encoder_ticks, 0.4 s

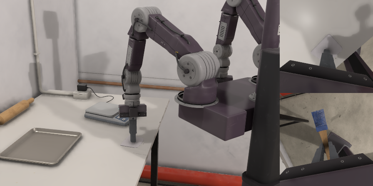R joints 2 34 137 2 9 41, 320 -197 85, 0 0 -100, -70 -71 0, 18. L joints 8 55 113 -18 24 -15, 347 260 16, -19 9 -98, -40 -92 -1, 0. Torso joints 765. Camera -699 900 632, 80 -51 -32, -54 -84 1
2075,2437,3605,2067,2150,2511,18,2140,2673,3329,1848,2317,1878,0,765

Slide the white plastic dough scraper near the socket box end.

2076,2437,3603,2068,2153,2510,0,2054,2700,3246,1951,2375,1918,0,765
